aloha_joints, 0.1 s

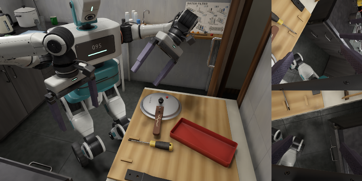R joints 129 45 -108 98 -62 97 34, 441 -230 259, 0 0 -100, 27 -96 0, 128. L joints 100 42 -75 91 -51 80 -133, 454 52 306, -10 -69 -72, -10 -71 70, 128. Torso joints 203. Base. Camera 921 -344 686, -65 48 -59, 61 79 -3
[1.744, 0.736, -1.306, 1.588, -0.888, 1.389, -2.326, 1.00, 2.252, 0.781, -1.893, 1.704, -1.081, 1.687, 0.602, 1.00, 0.203, 0.000, 0.000, 0.000]

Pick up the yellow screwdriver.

[1.743, 0.738, -1.305, 1.588, -0.889, 1.388, -2.327, 1.00, 2.252, 0.779, -1.893, 1.704, -1.082, 1.686, 0.603, 1.00, 0.203, 0.000, 0.000, 0.009]
